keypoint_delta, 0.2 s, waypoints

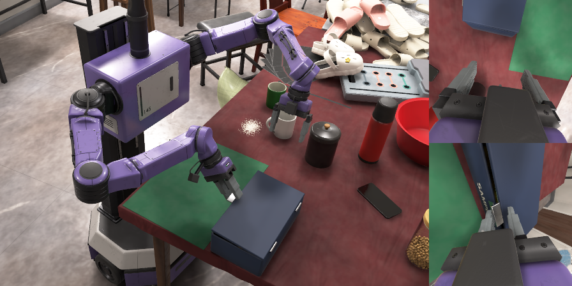R 103 1004 937, 53 79 -32, 67 -62 -41, 30. L 279 902 1127, -15 95 -26, -86 0 51, 94. Base. Camera 1114, 3 65 76, 100 -4 0

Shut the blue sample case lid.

R497502502491504505488514507 L500500500
